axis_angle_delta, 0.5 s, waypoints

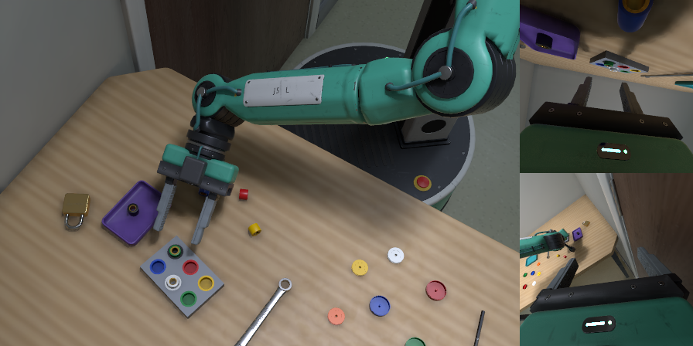R 411 27 255, 67 55 -50, 51 -83 -22, 110. L 543 531 60, 41 77 -49, -88 47 -1, 52. Camera 507 934 970, -10 -47 -88, -99 13 4

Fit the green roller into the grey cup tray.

right position: 0.0 -0.1 0.0; rotation: 0.65 -0.74 -0.20 0.1
left position: -1.8 -3.6 4.2; rotation: -0.32 -0.95 0.08 0.8; gripper: 11.0
